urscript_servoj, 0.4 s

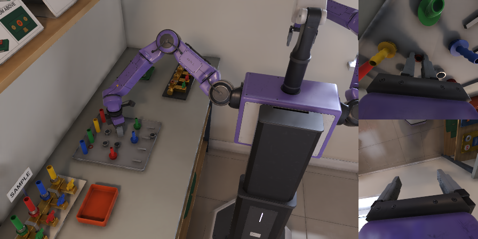R joints 135 10 54 68 106 107 -171, 544 -59 291, 0 0 -100, 0 100 0, 94. L joints 148 49 -93 96 64 -56 17, 2 699 17, 0 0 -100, -74 -68 0, 21. Torso joints 737. Base. Camera -910 156 1046, 71 19 -68, 26 -97 -1
servoj([2.3644, 0.1756, 0.9481, 1.1936, 1.8478, 1.8716, -2.9895]) # right
rq_move(0) # right
servoj([2.5882, 0.8608, -1.6317, 1.6780, 1.1164, -0.9803, 0.2972]) # left
rq_move(198) # left
set_torso([0.737])
set_base([0.000, 0.000, 0.0000])

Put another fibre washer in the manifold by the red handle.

servoj([2.3631, 0.1770, 0.9474, 1.1934, 1.8477, 1.8706, -2.9905]) # right
servoj([2.5779, 0.7542, -1.6656, 1.7224, 1.1193, -1.0657, 0.3484]) # left
rq_move(209) # left
set_base([0.000, 0.000, -0.0002])
